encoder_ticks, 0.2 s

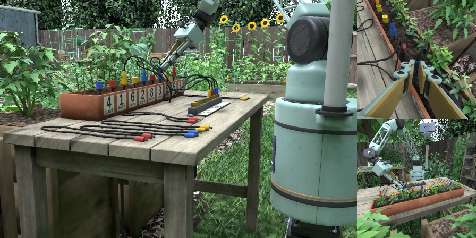R joints 48 41 97 -131 -65 46, 708 -411 160, 41 58 -71, 82 -58 0, 11. Torso joints 33. Camera 20 1204 228, 35 -92 -18, -93 -36 1
2597,2519,3147,560,1305,2572,11,33

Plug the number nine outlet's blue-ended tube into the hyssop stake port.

2597,2522,3148,562,1308,2568,0,33
